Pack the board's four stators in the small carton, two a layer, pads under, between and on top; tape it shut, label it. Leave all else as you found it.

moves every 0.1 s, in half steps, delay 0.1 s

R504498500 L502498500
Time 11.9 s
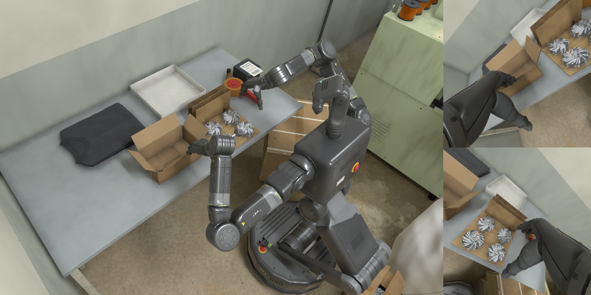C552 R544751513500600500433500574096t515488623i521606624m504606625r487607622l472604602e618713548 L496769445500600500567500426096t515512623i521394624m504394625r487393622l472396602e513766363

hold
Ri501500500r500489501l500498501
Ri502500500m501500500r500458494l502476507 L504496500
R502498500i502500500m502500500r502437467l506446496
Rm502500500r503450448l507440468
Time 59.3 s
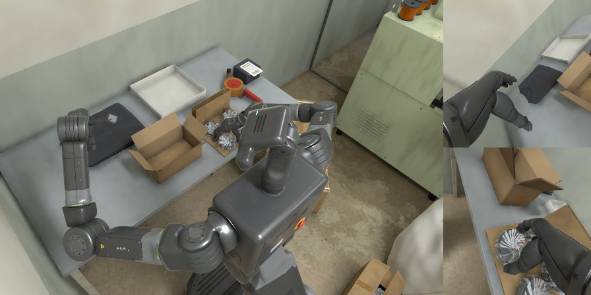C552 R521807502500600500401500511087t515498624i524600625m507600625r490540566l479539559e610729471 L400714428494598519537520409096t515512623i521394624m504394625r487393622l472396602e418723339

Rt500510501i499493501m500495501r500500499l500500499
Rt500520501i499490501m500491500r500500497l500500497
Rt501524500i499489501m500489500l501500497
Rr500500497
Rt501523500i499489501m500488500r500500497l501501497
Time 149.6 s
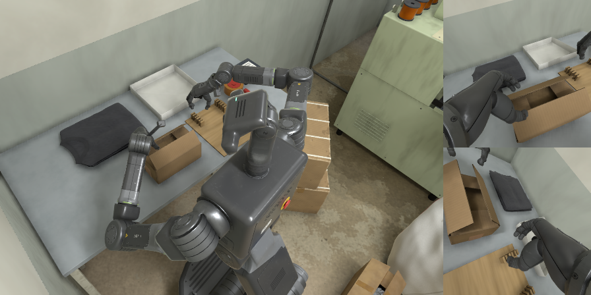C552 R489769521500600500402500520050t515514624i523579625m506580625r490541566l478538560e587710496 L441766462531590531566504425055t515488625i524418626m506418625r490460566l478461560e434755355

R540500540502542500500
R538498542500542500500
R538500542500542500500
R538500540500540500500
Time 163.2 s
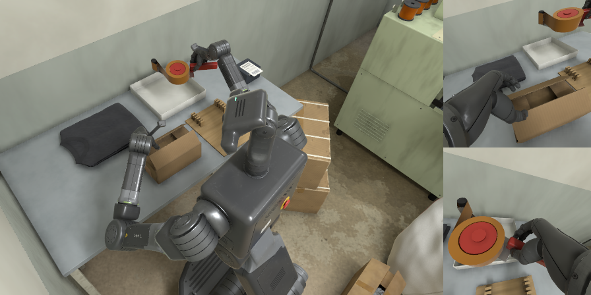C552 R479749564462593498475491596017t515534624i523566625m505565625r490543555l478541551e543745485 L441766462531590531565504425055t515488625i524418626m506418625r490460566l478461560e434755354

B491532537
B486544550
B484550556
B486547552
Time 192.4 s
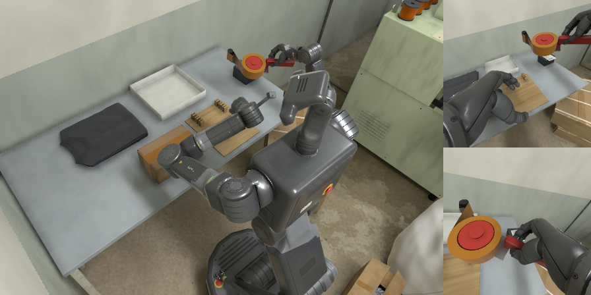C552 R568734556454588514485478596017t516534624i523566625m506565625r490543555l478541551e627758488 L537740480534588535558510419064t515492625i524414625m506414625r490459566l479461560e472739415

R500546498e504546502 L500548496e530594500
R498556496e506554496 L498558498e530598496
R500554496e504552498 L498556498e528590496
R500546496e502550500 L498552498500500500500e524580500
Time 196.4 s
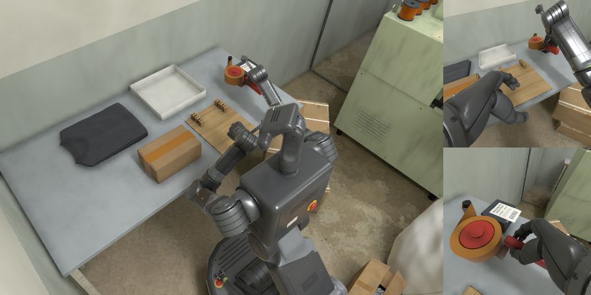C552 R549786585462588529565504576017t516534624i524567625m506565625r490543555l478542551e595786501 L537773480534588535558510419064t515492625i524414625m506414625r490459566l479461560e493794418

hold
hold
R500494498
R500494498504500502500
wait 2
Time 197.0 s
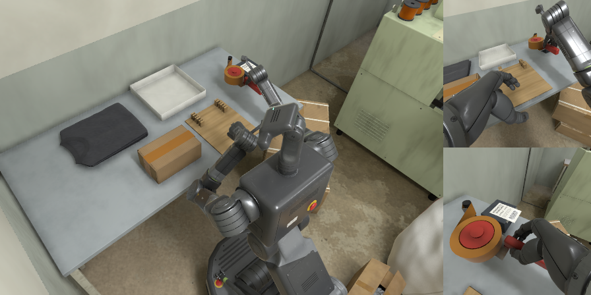C552 R549786585462588529565503576017t516534624i524567625m506565625r490543555l478542551e595786501 L537773480534588534558509419064t515492625i524414625m506414625r490459566l479461560e493794418

R502518496t503527488e512508496
R500544496e516518486
R500564496502498504500e518528480
R498564496
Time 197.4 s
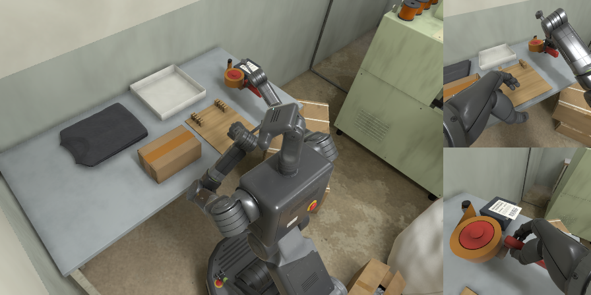C552 R549794585461587529565503576017t516534624i524567625m506565625r490543555l478542551e597789499 L538773480534588535558510419064t515492625i524414625m506414625r490459566l479461560e493794418

R500562496502498504500
R500552496502498504500
R500538496
R500528496500500500500t502521492i499489497m500496499
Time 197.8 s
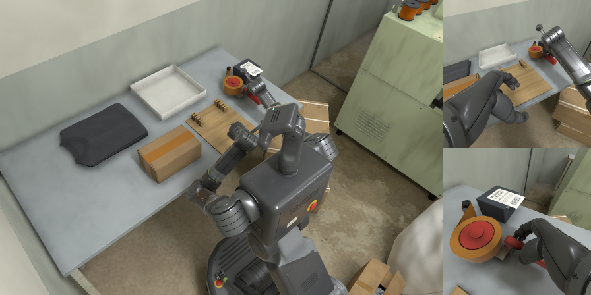C552 R549806585459587529564504577017t516534624i524567625m506565625r490543555l478542551e599794495 L537773480534588534558509419064t515492625i524414625m506414625r490459566l479461560e493794418

R500512498t501507498i500496499m500498500
Rt500499500i500501500m500501500
Rt500499500i500501500
Rt500499500i500502500m500502500
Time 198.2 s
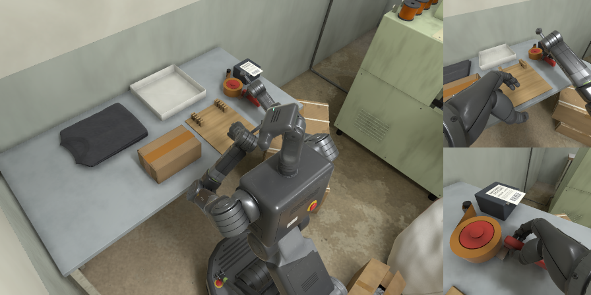C552 R549807585460587529564504577021t516531625i524568626m506566625r490543555l478542551e599794494 L537773480534588535558510419064t515492625i524414625m506414625r490459566l479461560e493794418

Rt500499500i500502500m500503500
Rt499494500i500505500m500506500r500499502l500499501
Rt499485499i500510500m500511500r500499504
Rt499483499i500511500m500512500r500496507l501498505
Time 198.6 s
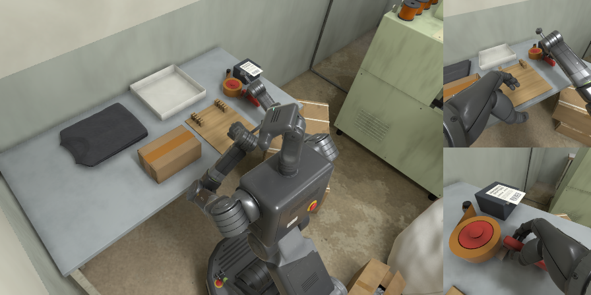C552 R549808585460587529564504577034t515524625i524574626m506573625r490542557l478541552e599794494 L537773480534588534558509419064t515492625i524414625m506414625r490459566l479461560e493794418

Rt500489500i500506500m500507500r500498509l501499504
Rt500496500i500501500m500502500
Rr499500507l500500502 L500498498
Rr499500508
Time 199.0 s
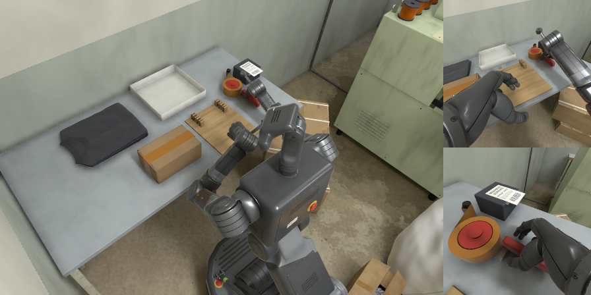C552 R549807585460587529564504577051t515514624i524580626m506580625r490540564l478540556e599794494 L537773480534588535558510419064t515492625i524414625m506414625r490459566l479461560e493794418

Rr499501508l500500502
hold
Rl500500502
hold
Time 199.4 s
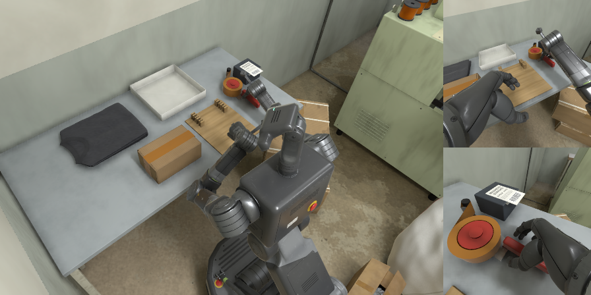C552 R549807585460587529564504577051t515514624i524579626m506580625r489540569l478539559e599794494 L538773480534588535558510419064t515492625i524414625m506414625r490459566l479461560e493794418

Rr500501503l501500501
R498492498r501501503l501500501
R498474498r501501502
R498448498r501500500
R500424498r500499497
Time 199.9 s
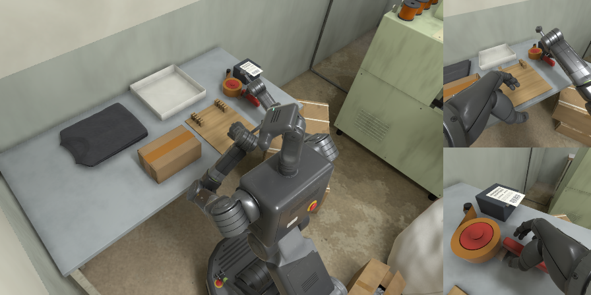C552 R549803585460587529564504577051t515514624i524579626m506580625r490541571l479539560e598793495 L538773480534588534558509419064t515492625i524414625m506414625r490459566l479461560e493794418

R500406498r500499496
R500396498r500500496e490458532
R500402498r500500498
R502418498
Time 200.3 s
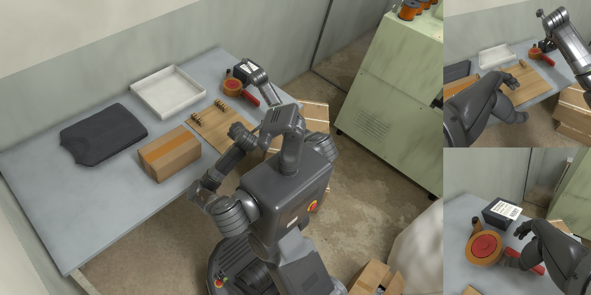C552 R549784585460587529564504576051t515514624i524579626m506580625r490540567l479539560e596785501 L538773480534588535558510419064t515492625i524414625m506414625r490459566l479461560e493794418

R500448496
hold
hold
hold
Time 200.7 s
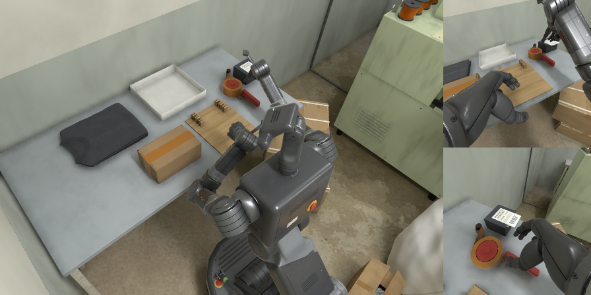C552 R549778585460587529564504577051t515514624i524579626m506580625r490540567l479539560e595782503 L538773480534588534558509419064t515492625i524414625m506414625r490459566l479461560e493794418

R498496498
hold
Ri500501500m500499500
Rt500494501i498508501m500490497
Rt500485501i495517500m499471479
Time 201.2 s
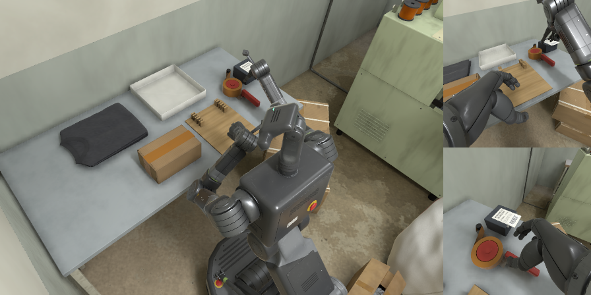C552 R549778585460587529564504577052t515512624i523582626m506577625r490540567l479539560e594782503 L538773480534588534558509419064t515492625i524414625m506414625r490459566l479461560e493794418

Rt500478500i495521499m500467460
Rt500481498i494517497m500479461
Rm501494473
hold
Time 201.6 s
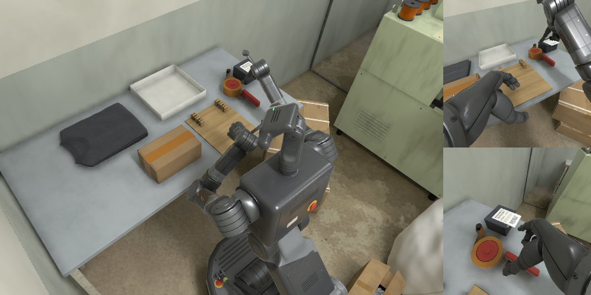C552 R549778585460587529564504577069t515489623i516602625m506544580r490540567l479539560e595782503 L538773480534588535558509419064t515492625i524414625m506414625r490459566l479461560e493794418

Rm501499494
hold
hold
hold
hold
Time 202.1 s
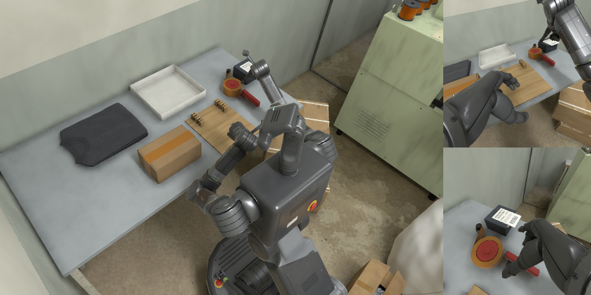C552 R549778585460587529564504577069t515488623i516601625m507543574r490540567l479539560e594782503 L538773480534588534558509419064t515492625i524414625m506414625r490459566l479461560e493794418

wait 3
R506496502506492496500t500505501i499499500 L472496494500508504500t500498500i500502500m500502500e456490490
R512496510512482492500t500511501i499494500 L440496488500518508500t500493500i500507500m500507500e406474477
R518496516518474488500t500515501i500490500 L410494485500526512500t500488500i500512500m500512500e364456455
R520496518520470488500t500512500i500494499 L396494483500530514500t500489500i500512500m500512500e345438433
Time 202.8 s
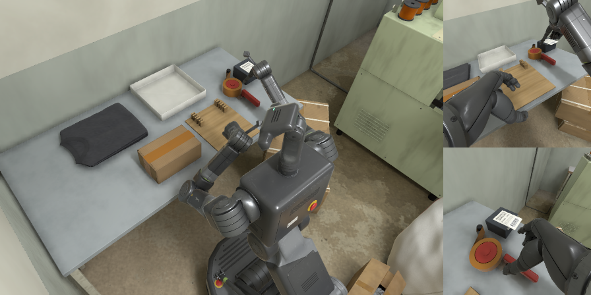C552 R551778587461587531556496583054t515499625i515593627m507543574r490540567l479539560e599783503 L528773478533589531549512414050t515486625i524421625m506421625r490459566l479461560e477790414

R522494518522468486500t500511500i500497498 L390490483498532514500t500490500i500512500m500512500e359438417
R524494518522468486500t500512500i500494499 L390492481498532514500t500490500i500511500m500511500e393456411
R524494520522468486500t500512500i500489500 L392492481498532512500t500491500i500505500m500505500
R522496520522468488500t500511500i500488500 L392494483498534514500t500496500i500504500m500504500
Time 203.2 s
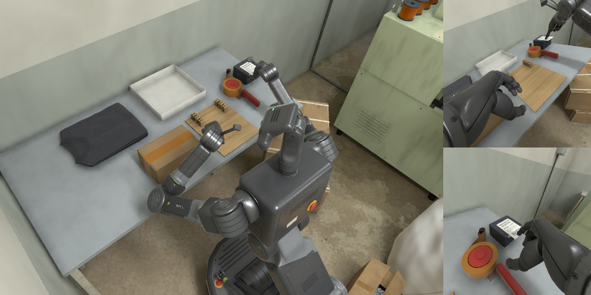C552 R555777591462586535535479591035t515514625i515584625m507543574r490540567l479539560e610784502 L506772474530593523528515405024t515474625i524434625m506434625r490459566l479461560e454780396

R522496520522468488500t500509500i500488500 L390492483500534514500
R522496520522468486500t500498500i500498500 L390492483500532514500t501495498i499504499m500504499r500500499l500500499
R522494520522468486500t501506499i501492499m500500499r500500498l500500499 L390494481498532514500t500498500i500501500m500501500r500501500l500501500
R522496520522468486500t500500499i500497500m499500500r500500499l500499500 L392494483498532514500i500499500m500499500
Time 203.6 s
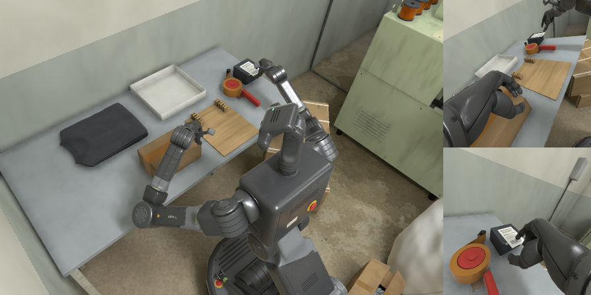C552 R559777596462584539511463592025t515519624i515574625m507543574r490540566l479539559e620783501 L484770471525596516504515401017t515469624i523437625m506437625r490460565l479461559e446775382

R524496520522468486500t500504500i500495500 L392494483498534516500
R524496520522468486500t500503500i500496500 L390494483500534516500l500499500
R522496520522468488500t501515497i502485496m500500498r500500498l500501498 L390494481500534516500
R522496520522468486500t499501500i499499500m501500500r500500501l500501500 L390494481498532514500
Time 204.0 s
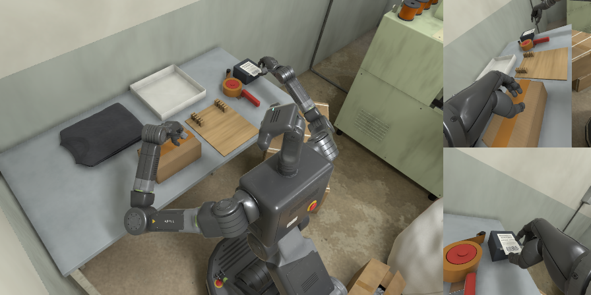C552 R564777601460581542487449585013t516527624i516566624m506543574r490540565l479539559e630779500 L462770467518598510480513403020t515470625i524436625m506435625r490460566l479461560e442769376

R522496520522468486500t500506499i500494499m500500499r499500500l500500499 L392494481498532516500
R522494520522468486500t499494502i498507502m500500501r500500501l500500501 L392494481500534516500
R524496520520468486500 L392494481500534516500
R522500520520468486500 L398494483498532514500
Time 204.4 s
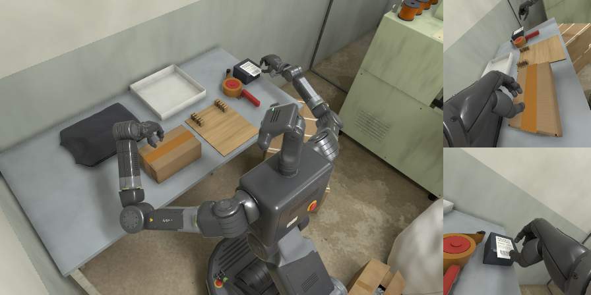C552 R568777605459579545464440572014t515526624i515567625m506543574r490540566l478539559e636771502 L440769464510599506458510410020t515470625i524436625m506435625r490460566l479461560e440763377

R516520526520470488500t500498500i500502500 L414494485498526512500
R506544530518474490500 L438496488500520510500
R494556526512482494500 L464498492
R486552516 L486498496500504504500
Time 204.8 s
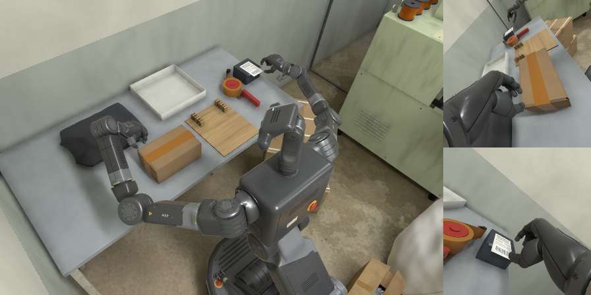C552 R570784612456577547449436557017t515524624i515569625m506543574r491540566l478539559e630772504 L426768461505600504445506417020t515470625i524435625m506435625r490460566l479461560e439757381

R490532506
R496510500502500498500
hold
hold
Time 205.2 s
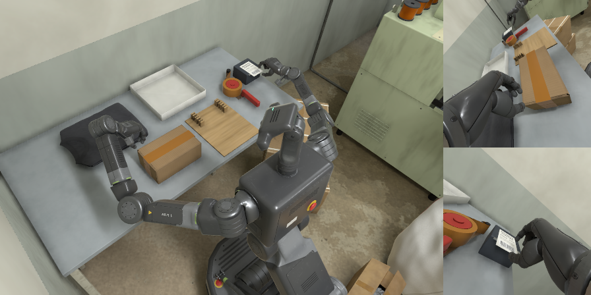C552 R569788613456577547448436556017t515524624i515569625m506543574r491540566l478539559e626774504 L426768461504600504444505417020t515470625i524435625m506435625r490460566l479461560e439757381

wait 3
L500498498
L500500500
hold
L500498498
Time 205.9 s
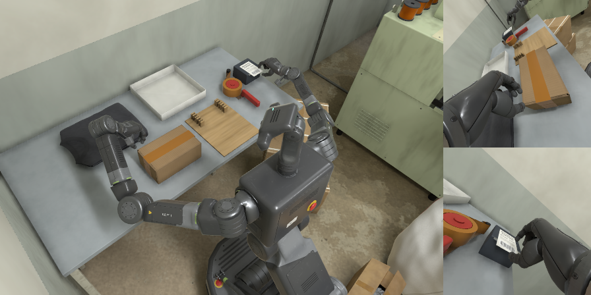C552 R569788613456577547448436556017t515524624i515569625m506543574r491540566l478539559e626774504 L426768462504600504444505417020t515470625i524435625m506435625r490460566l479461560e439757382

hold
hold
R496510504
R492522510
R488526512
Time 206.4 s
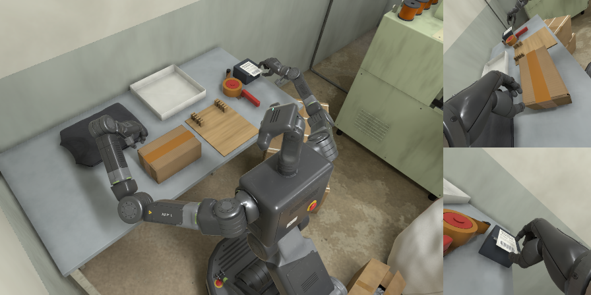C552 R568790613456577547448436556017t515524624i515569625m506543574r491540566l478539559e624775505 L426768461504600504444505417020t515470625i524435625m506435625r490460566l479461560e439757382

R488520512
R490518512500502500500
R488516510
hold
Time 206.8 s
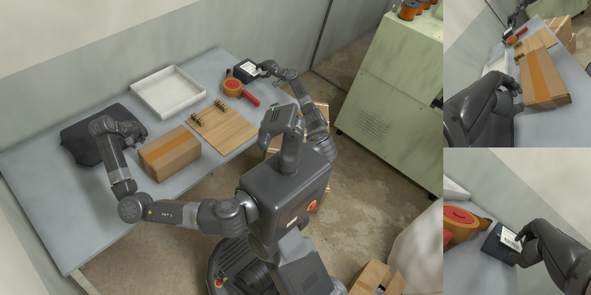C552 R566795616456577547448436557017t515524624i515569625m506543574r491540566l478539559e618775507 L426768462504600504444505417020t515470625i524435625m506435625r490460566l479461560e439757382

R496502500
hold
Rt500505500i500495500
hold
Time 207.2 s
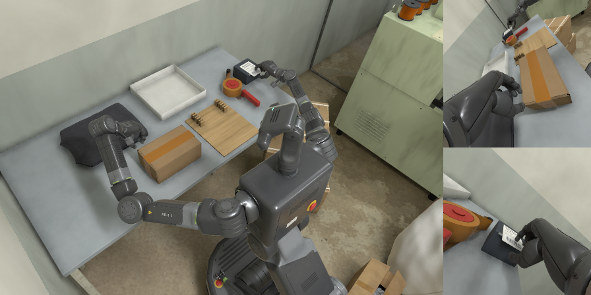C552 R565796617456577547448436557017t515525624i515569625m506543574r491540566l478539559e617775507 L426768462504600504444505417020t515470625i524435625m506435625r490460566l479461560e439757382

Rt500505500i500495500
Rt500504500i500495500
Rt500504500i500495500
Rt500504500i500495500
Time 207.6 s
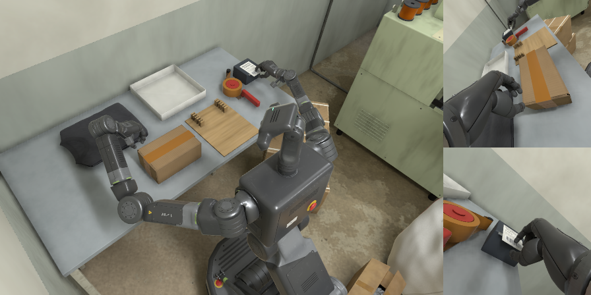C552 R565796617456577547448436557007t515531624i515562626m506543574r491540566l478539559e617775507 L426768462504600504444505417020t515470625i524435625m506435625r490460566l479461560e439757382

Rt500504500i501494500
Rt500504500i500499500
Rt500504500i500500499
Rt500505500
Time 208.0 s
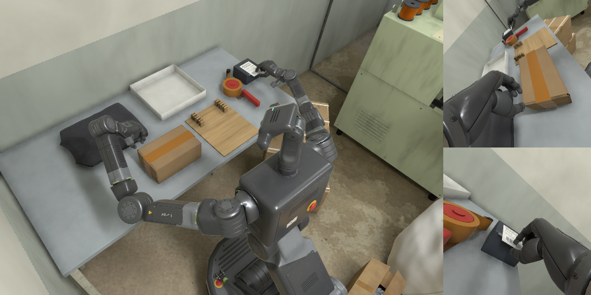C552 R565796617456577547448436557001t515535625i516560626m506543574r491540566l478539559e617775507 L426768461504600504444505417020t515470625i524435625m506435625r490460566l479461560e439757382

Rt500505500
Rt500506499
Rt500504498i500498499
R498496498t500507497i501494498m500500497r500500498l500500498
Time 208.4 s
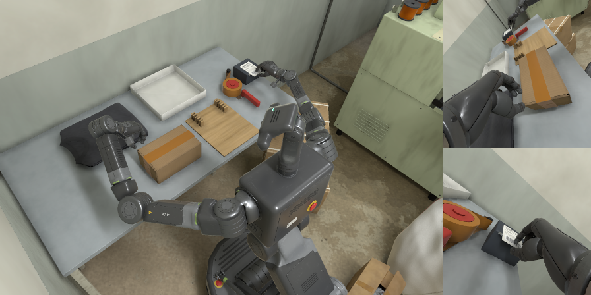C552 R565796617457577547448436557000t515538625i516560625m506543574r491540566l478539559e617775507 L426768461504600504444505417020t515470625i524435625m506435625r490460566l479461560e439757382

Rr500500497l501500497
Rm500500497
Rm500500497r500500497l501501498
Rt501504499m500500497r500500497l500500498
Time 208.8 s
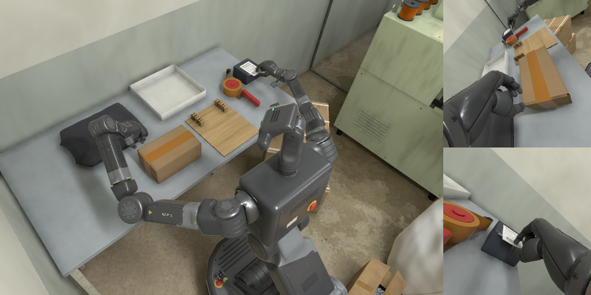C552 R565796617456577547448436557000t515539624i516559625m506544571r491540563l479539557e617775507 L426768462504600504444505417020t515470625i524435625m506435625r490460566l479461560e439757382

Rm500500497l500500498
R498496498m500500497r499501498l500500498
R494476504m500500497l500501498
R490456508r500501498
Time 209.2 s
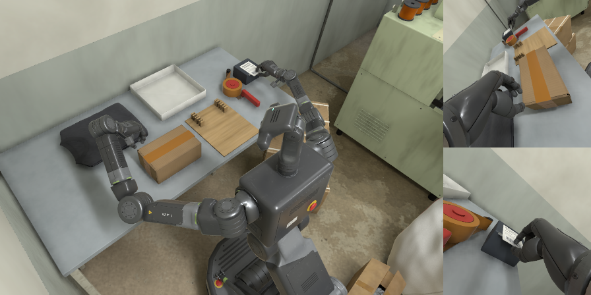C552 R565796617456577547448436557000t515539624i516558624m506544567r490540560l479540554e617774507 L426768462504600504444505417020t515470625i524435625m506435625r490460566l479461560e439757382

R486440514r500501499
R484436514t500503499i500499500r500501499
R486432514
R488432512
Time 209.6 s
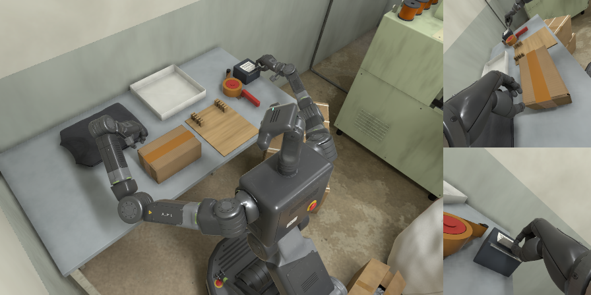C552 R562785620456577547448436557000t515542623i516555624m506544566r490542558l479541553e614768510 L426768462504600504444505417020t515470625i524435625m506435625r490460566l479461560e439757382

R488424512
R486414510
R484400506
R480394494
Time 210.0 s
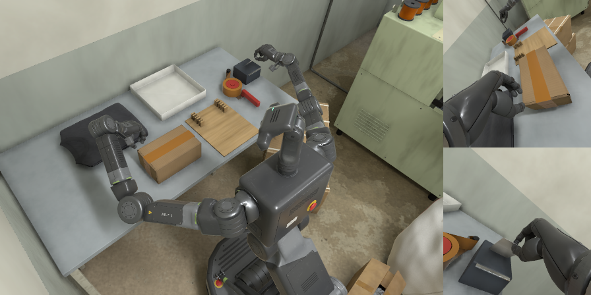C552 R560770623456577547448436557000t515542623i516555624m506544566r490542558l479541553e611759514 L426768462504600504444505417020t515470625i524435625m506435625r490460566l479461560e439757381

R468414466502500500500e528486500
R452448436e552516488
R439480414502500502500
R433490407
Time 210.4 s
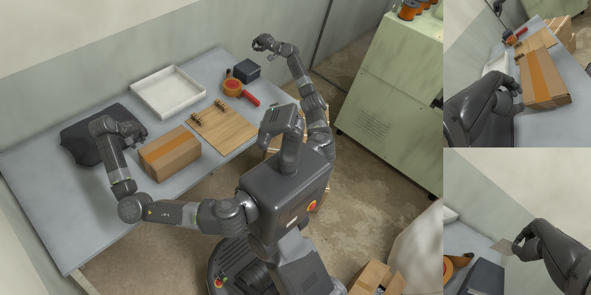C552 R552756615457577548448436556000t515542623i516555624m506544566r490542558l479541553e619759512 L426768461504600504444505417020t515470625i524435625m506435625r490460566l479461560e439757382

R429498401
R429496401500500502500
R431498401500500502500
R431496401
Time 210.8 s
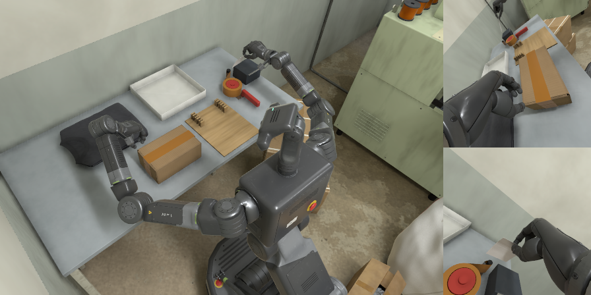C552 R539756596456576549449435556000t515542623i516555624m506544566r490542558l479541553e625766509 L426768461504600504444505417020t515470625i524435625m506435625r490460566l479461560e439757382

R431498403500500502500
R431496403502500502500
R433498403502500502500
R433498401
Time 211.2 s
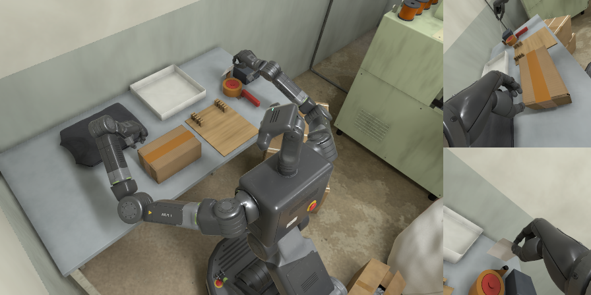C552 R525756577456575550450433555000t515542623i516555624m506544566r490542558l479541553e620773507 L426768461504600504444505417020t515470625i524435625m506435625r490460566l479461560e439757382

R433498403
R431496403500500502500
R431498403
R431500403502500500500
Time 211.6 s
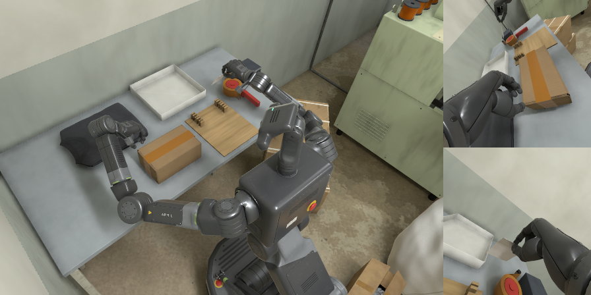C552 R512756557455574550451433555000t515542623i516555624m506544566r490542558l479541553e609780505 L426768461504600504444505417020t515470625i524435625m506435625r490460566l479461560e439757382

R433498403502500500500
R433498401e424520485
R433498403e424516483
R433498403502500502500e418514479
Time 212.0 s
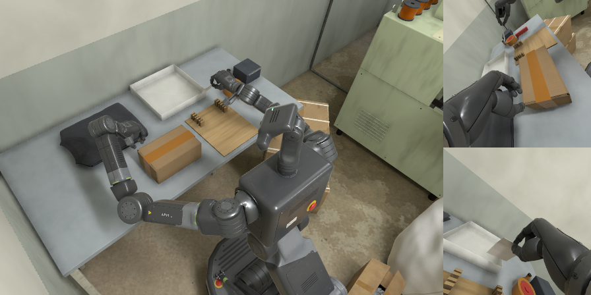C552 R499756538455573551451432555000t515542623i516555624m506544566r490542558l479541553e594785501 L425768461504600504444505417020t515470625i524435625m506435625r490460566l479461560e439757382

R433498405e416514473
R433498405e416510469
R433498405e416504467
R435500402502500500500e422486479
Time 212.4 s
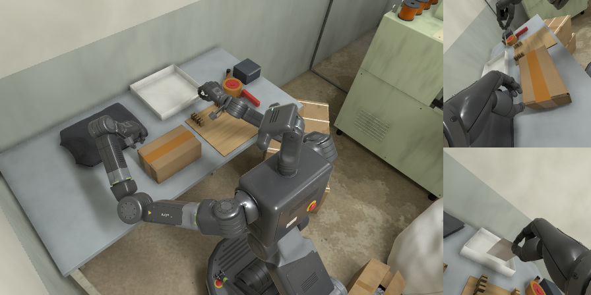C552 R485756518454573551452431554000t515542623i516555624m506544566r490542558l479541553e577787495 L425768461504600504444505417020t515470625i524435625m506435625r490460566l479461560e439757382

R435498402502500502500e424480481
R435496404e422482471
R433500403500500502500e416490453
R435498404e420488447
